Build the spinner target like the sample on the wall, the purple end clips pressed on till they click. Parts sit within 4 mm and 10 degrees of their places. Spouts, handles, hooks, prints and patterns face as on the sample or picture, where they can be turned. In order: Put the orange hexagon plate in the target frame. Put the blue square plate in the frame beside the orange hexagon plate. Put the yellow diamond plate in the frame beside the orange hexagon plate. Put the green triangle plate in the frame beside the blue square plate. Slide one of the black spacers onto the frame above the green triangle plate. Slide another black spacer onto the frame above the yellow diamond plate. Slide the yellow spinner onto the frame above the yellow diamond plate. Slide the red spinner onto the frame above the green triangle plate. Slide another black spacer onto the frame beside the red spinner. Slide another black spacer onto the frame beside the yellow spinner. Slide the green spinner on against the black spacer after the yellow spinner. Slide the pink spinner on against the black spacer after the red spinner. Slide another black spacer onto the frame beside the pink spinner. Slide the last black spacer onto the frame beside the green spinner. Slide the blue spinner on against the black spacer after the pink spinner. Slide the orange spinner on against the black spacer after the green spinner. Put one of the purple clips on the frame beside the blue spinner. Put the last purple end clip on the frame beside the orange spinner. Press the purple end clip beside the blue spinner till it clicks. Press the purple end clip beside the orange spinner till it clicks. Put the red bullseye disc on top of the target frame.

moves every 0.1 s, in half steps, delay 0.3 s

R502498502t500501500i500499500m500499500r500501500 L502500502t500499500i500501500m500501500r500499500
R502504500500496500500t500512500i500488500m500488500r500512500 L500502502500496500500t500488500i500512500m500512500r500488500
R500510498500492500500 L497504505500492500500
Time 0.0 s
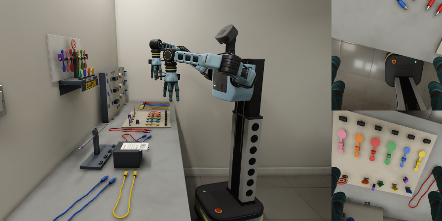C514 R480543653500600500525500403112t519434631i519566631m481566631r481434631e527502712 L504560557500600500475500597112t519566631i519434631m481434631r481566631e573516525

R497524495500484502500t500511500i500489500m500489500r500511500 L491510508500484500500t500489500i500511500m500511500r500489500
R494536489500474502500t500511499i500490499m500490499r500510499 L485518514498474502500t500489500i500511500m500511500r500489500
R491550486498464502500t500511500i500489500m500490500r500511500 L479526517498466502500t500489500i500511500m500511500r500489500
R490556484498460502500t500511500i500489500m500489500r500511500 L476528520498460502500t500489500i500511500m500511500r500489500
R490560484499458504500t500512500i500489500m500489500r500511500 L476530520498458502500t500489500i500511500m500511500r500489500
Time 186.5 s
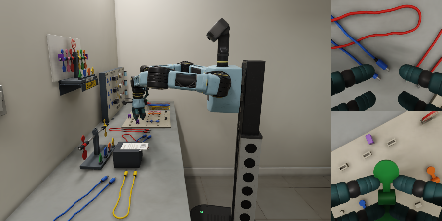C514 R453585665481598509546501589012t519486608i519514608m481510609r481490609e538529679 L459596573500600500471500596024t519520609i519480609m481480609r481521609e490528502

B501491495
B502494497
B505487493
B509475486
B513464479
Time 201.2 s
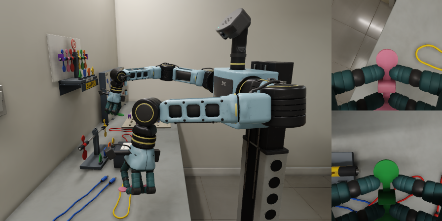C514 R424585550480598503509499600012t519486608i519514609m481510609r481490609e500530591 L477591381481598491457500590004t519510608i519490608m481490608r481510608e564531377

R482546475
R490526473
R497510476498500502500i500495496
R501500485
hold
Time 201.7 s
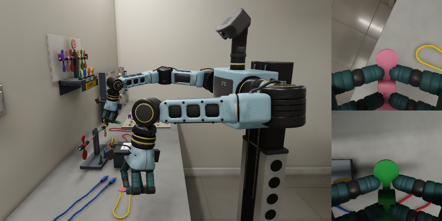C514 R420596546480598503508499600012t519486608i519514609m481510609r481490609e496535584 L477591381481598491457500590004t519510608i519490608m481490608r481510608e564531377

hold
hold
R502498500
R501498496
R502498491500498500500
R501498487
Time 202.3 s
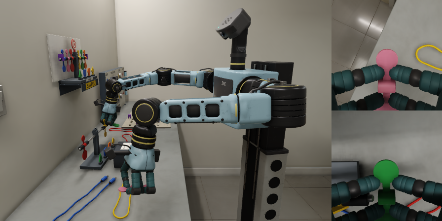C514 R419597544479598502508499600011t519486608i519513608m481510609r481490609e496535583 L477591381481598491457500590004t519510608i519490608m481490608r481510608e564531377

R502498483 Lt500498499m500505496
R502498481
R500498473
R500500471
R501500475
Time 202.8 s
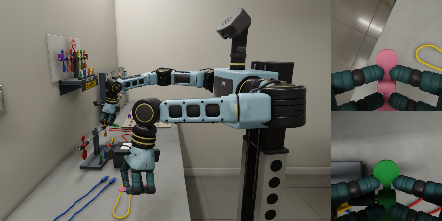C514 R419596541479598502507499600011t519486608i519514608m481511609r481490608e495535581 L477591381481598491457500590004t519510608i519490608m481490608r481510608e564531377

R501498484
R500498492
hold
hold
R502500502t500502499i500496498m500494496r500505497
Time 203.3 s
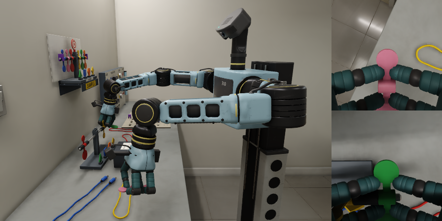C514 R419597535479598502507499600011t519486608i519514608m481511609r481490608e494535577 L477591381481598491457500590004t519510608i519490608m481490608r481510608e564531377

Rt500497507i500501506m500500505r500499506
Rt500482519i500518520m500518519r500481520
Rt500463523i500539524m500542524r500458524
Rt500456515i500548516m500548517r500452517
Rm500541505r500459505
hold
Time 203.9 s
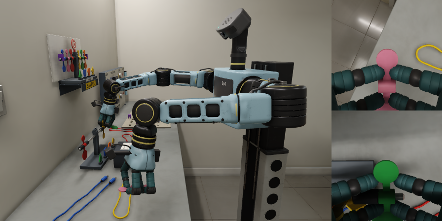C514 R419596535479598502507499600030t519475622i519522620m481518620r481482621e494535577 L478591381481598491457500590004t519510608i519490608m481490608r481510608e564531377

Rt500493499i500508499
hold
hold
hold
R502496502t500501500i500499500m500499500r500501500 L502498500
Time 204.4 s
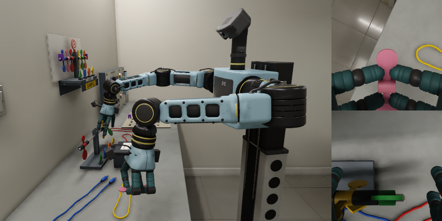C514 R419597535479598502507499600112t519435631i519565631m481565631r481435632e494535577 L478591381481598491457500590004t519510608i519490608m481490608r481510608e564531377

R502484502t500512500i500488500m500488500r500512500 L502494489
R502466502 L498490472
R504438501500502500500t500511499i500490499m500489499r500510499 L494482446
R508416500500504500500t500511499i500491499m500489499r500510499 L491476420
R516418499500512498500t500512500i500490500m500489500r500510500 L490472404
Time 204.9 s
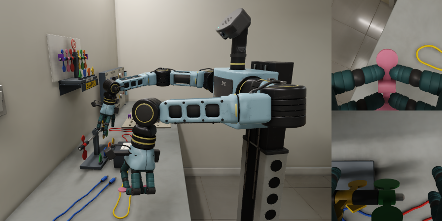C514 R419595535479598502507499600103t519441632i519560632m481560632r481440632e494534577 L477590379481598491457500590004t519510608i519490608m481490608r481510608e564531377

R526436498497520495500t500513500i500489500m500488500r500512500 L490472404
R536464498496532493500t500513500i500489500m500487500r500512500 L491478422
R546484496494538491500t500512500i500489500m500488500r500511500 L494482446
R551494497494542489500t500512500i500489500m500488500r500511500 L498488472
R553500497494542489500t500512500i500488500m500488500r500512500
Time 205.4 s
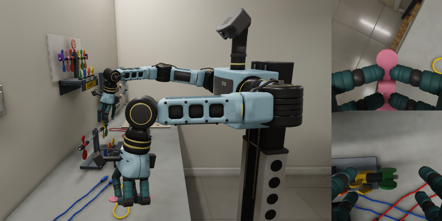C514 R422580535481598503516500599069t519459631i519545631m481543631r481456631e495528579 L475586361481598492457499590004t519510608i519490608m481490608r481510608e561531378

R553506497494542489500t500512500i500488500m500488500r500512500 L502496500
R552518495494544489500t500507500i500488500m500488500r500512500
R553536497494544489500t500505500i500488500m500495500r500511500
R552552495493542487500t500503500i500494500m500495500r500506500e506514517 Lt500497498i500504498m500505497r500495496
R549564498494540489500t500501500m500499500
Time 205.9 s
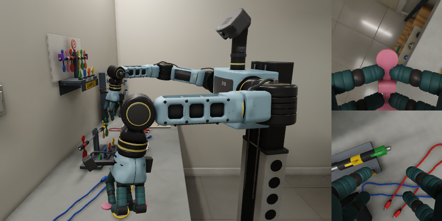C514 R433580533489599503546502589035t519478631i519529632m481526631r481472631e496528583 L474584356481598491457500590004t519510608i519490608m481490608r481510608e560530378

R546564496494538489500t500504499i500494498m500493498r500506498
R538554498496532491500t500501500i500497500m500497500r500502500
R528538498497522495500t500503499i500494498m500495499r500505498
R515520501t500499501i500500501m500500501r500499501
Ri500501500
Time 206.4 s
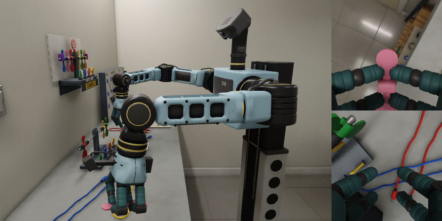C514 R443592532498600501572501570020t519482631i519519631m481519630r481482631e498531587 L474584355481598491457500590004t519510608i519490608m481490608r481510608e560530378

hold
Ri500501500
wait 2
B500498493
B499495479
B499492464
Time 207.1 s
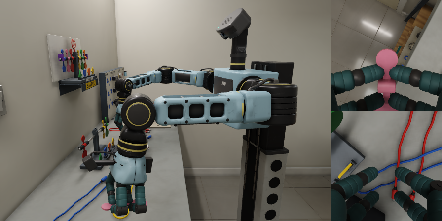C514 R446596532500600500576500565020t519482632i519518631m481518631r481482632e498533588 L474584355481598491457500590004t519510608i519490608m481490608r481510608e560530378

B499489452
B498487441
R503500503 B497485433
B497484429
B497484428
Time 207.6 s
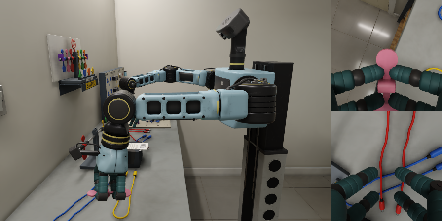C514 R450596552500600500583500555020t519482632i519518631m481518631r481482632e511533605 L457584374480598493468500595004t519510608i519490608m481490608r481510608e542530388

B497485429
B498486434
B498487442
B499489453
Li500505496m500505497r500495497 B499492465
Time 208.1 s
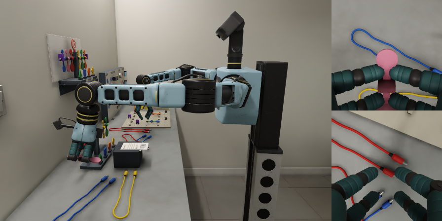C514 R468596596500600500595500531020t519482632i519518631m481518631r481482632e541533630 L428584422479598499494500600004t519510608i519490608m481490608r481510608e514530412

L503500497500500500500 B499496480
hold
L501500496
hold
hold
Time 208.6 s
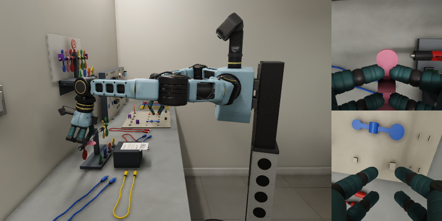C514 R482596616499600500598501518020t519482632i519518631m481518631r481482632e555533638 L419584449479598501507501600004t519510608i519490608m481490608r481510608e504530425

hold
L505496503
hold
hold
hold
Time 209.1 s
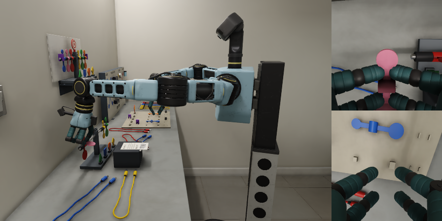C514 R481596615500600500598500518020t519482632i519518631m481518631r481482632e555533638 L418584448479598501507500600004t519510608i519490608m481490608r481510608e504530425

hold
L494506501
L486518503
L477538505
L473554510
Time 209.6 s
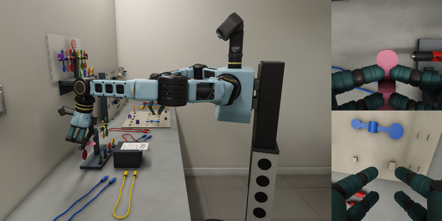C514 R481596615500600500598500518020t519482632i519518631m481518631r481482632e555533638 L419584448479598501507500600004t519510608i519490608m481490608r481510608e504530425

L479556519
L489546525
L500526529
L504510526
hold
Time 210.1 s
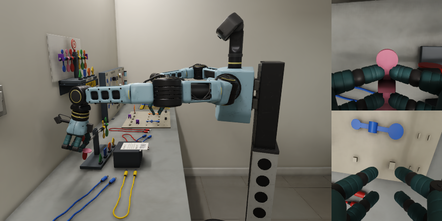C514 R481596615500600500598500518020t519482632i519518631m481518631r481482632e555533638 L413594450480598501507500600004t519510608i519490608m481490608r481510608e499533431

L504498507
hold
hold
hold
hold
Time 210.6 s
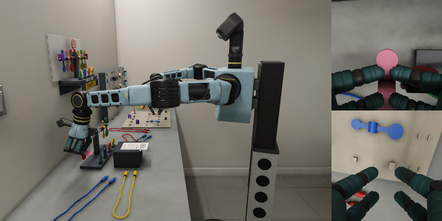C514 R481596615500600500598500518020t519482632i519518631m481518631r481482632e555533638 L413597454479598501507500600004t519510608i519490608m481490608r481510608e498534432

hold
hold
L504496501
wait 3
L502498502
L503498505
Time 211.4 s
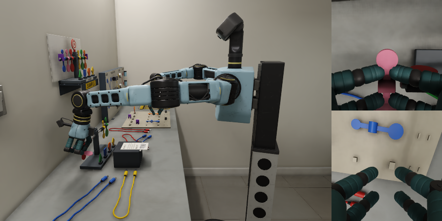C514 R481596615500600500598500518020t519482632i519518631m481518631r481482632e555533638 L413596454479598501507500600004t519510608i519490608m481490608r481510608e498534432

L502498510
L503498514
L504498518
L505498522
L505498525
L506498527
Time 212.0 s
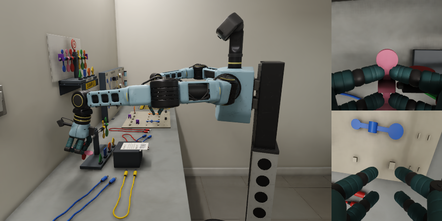C514 R481596615500600500598500518020t519482632i519518631m481518631r481482632e555533638 L413597455479598501507500600004t519510608i519490608m481490608r481510608e498534432

L505498525
L504498520
L504498511
hold
hold
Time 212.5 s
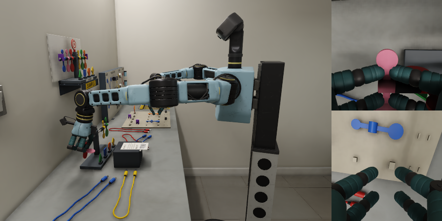C514 R481596615500600500598500518020t519482632i519518631m481518631r481482632e555533638 L413597460479598501507500600004t519510608i519490608m481490608r481510608e497534434

hold
Lt500499502i500502501m500503501r500497500
Lt500510514i500491514m500492514r500508513
Lt500530523i500469524m500469524r500531524
L502500502t500546520i500453521m500453521r500547521
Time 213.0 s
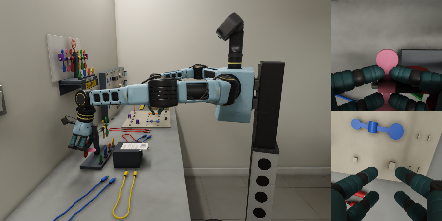C514 R481596615500600500598500518020t519482632i519518631m481518631r481482632e555533638 L414597461479598501507500600004t519510609i519490608m481490609r481510608e497533434

Lt500545509i500454511m500454511r500545512
Li500471502m500471502
Lt500512498m500485498r500514499
Li500493498m500493498r500508498
hold
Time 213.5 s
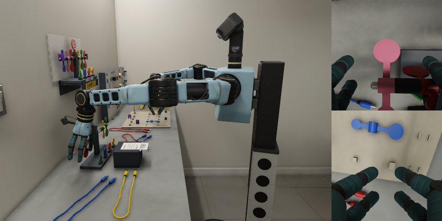C514 R481596615500600500598500518020t519482632i519518631m481518631r481482632e555533638 L414597461479598501507500600105t519563632i519441633m481441633r481558633e497533434

Lt500501500m500497499
hold
hold
hold
L502482502t500491500i500509500m500508500r500492500
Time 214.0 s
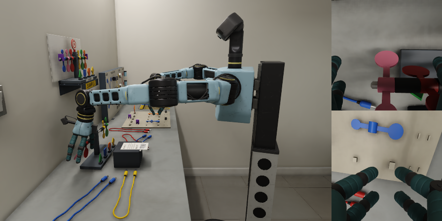C514 R481596615500600500598500518020t519482632i519518631m481518631r481482632e555533638 L414597461479598501507500600112t519566631i519435631m481434631r481565631e497533434

L502464502t500488500i500512500m500512500r500488500
L505434505t500489500i500512500m500512500r500489500
L512418510500498500500t500490500i500511500m500511500r500489500
L527422529500492498500t500489500i500511500m500511500r500489500
L543446550502484498500t500490500i500511500m500511500r500489500
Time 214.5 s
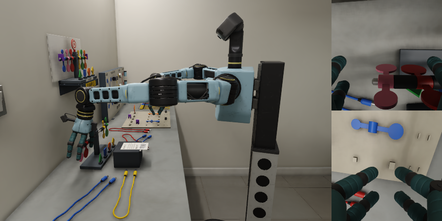C514 R481596615500600500598500518020t519482632i519518631m481518631r481482632e555533638 L414591462479598501507500600094t519555632i519445631m481444631r481556631e497532434

L562476577502476498500t500490500i500511500m500511500r500489500e504480499
L573500593503472497500t500490500i500511500m500511500r500489500
L581514601503468495500t500489500i500511500m500511500r500489500
L583518603503468495500t500489500i500512500m500511500r500489500
L584518605503468495500t500488500i500512500m500512500r500488500
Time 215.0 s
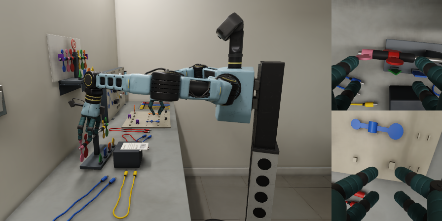C514 R481596615500600500598500518020t519482632i519518631m481518631r481482632e555533638 L423581474480598500495499600064t519540632i519460631m481459631r481540632e499527432

L584518605503468497500t500487500i500512500m500512500r500488500
L584520605505468497500t500489499i500512499m500513499r500487499
L586520604505468495500i500506499m500506499r500493499e476492548
L584518605505468495500i500505500m500506500r500494500e474486559
L584518605505468495500t500496499i500505499m500505499r500495499
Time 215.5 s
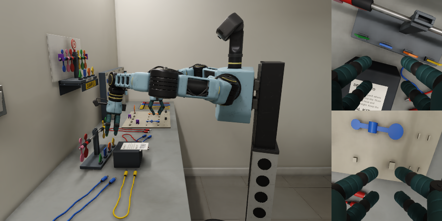C514 R481596615500600500598500518020t519482632i519518631m481518631r481482632e555533638 L441585497482598497470498595028t519521632i519477631m481476632r481524632e496526437

L584518605505468497500t500499500i500502500m500503500r500498500
L583518603503468497500t500497500i500504499m500504499r500495499
L583518603503468497500t500501500i500500501m500500501r500501500
L583518603505468495500t500501500m500499500r500501500
L583518603505468495500
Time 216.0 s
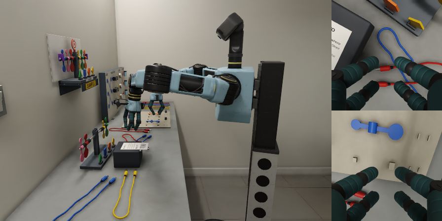C514 R481596615500600500598500518020t519482632i519518631m481518631r481482632e555533638 L459589520485599496447496585018t519517631i519483631m481483631r481517631e491524450

L581518601505468497500i500499500e492498596
L578518598503468497500e497504599
L575514592503470497500e503502591
L561512573503476497500e506506574
L542508550504484499500e505510550
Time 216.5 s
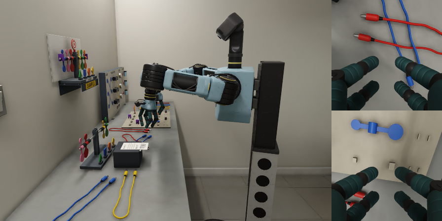C514 R481596615500600500598500518020t519482632i519518631m481518631r481482632e555532638 L476594543489599495428495569020t519518631i519482631m481482631r481518631e487524471

L524504526e503506524
hold
hold
hold
hold
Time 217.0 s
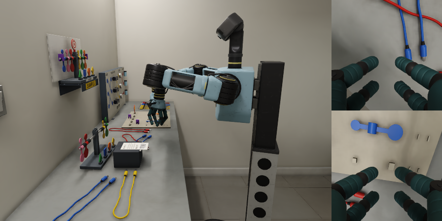C514 R481596615500600500598500518020t519482632i519518631m481518631r481482632e555533638 L485596555490599495420495560020t519518631i519482631m481482631r481518631e488525482

hold
hold
L499500496
L499500494
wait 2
L502500498
hold
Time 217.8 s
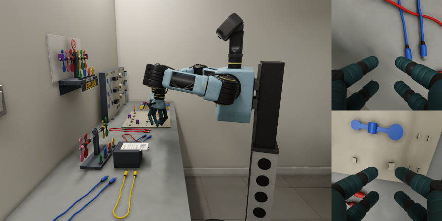C514 R481596615500600500598500518020t519482632i519518631m481518631r481482632e555533638 L485596554490599495420495560020t519518631i519482631m481482631r481518631e488525482

hold
B503494497
B507483493
B512471488
B517461484
B521452480
B523445477
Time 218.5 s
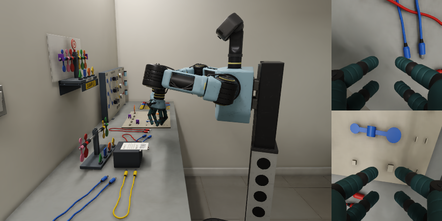C514 R482595620500600501599500517020t519482632i519518631m481518631r481482632e556533646 L485596559490599496421495561020t519518631i519482631m481482631r481518631e487525491

B524442475
B524441475
B524443476
B522447478
B519454481
